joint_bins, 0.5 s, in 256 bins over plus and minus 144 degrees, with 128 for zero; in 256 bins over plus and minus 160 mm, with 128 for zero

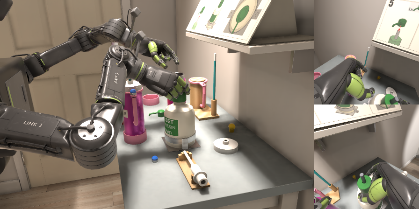R joints 78 24 -60 106 27 -99 126, 595 -64 191, 57 47 -67, 63 -77 0, 35, tips 15 12 125, 15 81 125, 6 43 74, -10 40 66, -22 39 60. L joints 109 30 -88 100 55 -75 130, 600 43 259, 47 -57 -68, -78 -63 -1, 34, tips 14 -13 124, 15 -81 126, 7 -44 74, -10 -40 66, -22 -39 59. Torso joints 240. Base. Camera 377 -855 446, 17 92 -34, 98 -20 -5

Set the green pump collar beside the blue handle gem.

128 129 129 128 129 130 126 72 128 134 128 128 122 128 128 128 128 128 128 128 128 128 128 128 128 128 128 128 128 128 90 128 128 128 128 128 128 128 128 128 128 128 128 128 128 128 128 128 128 128
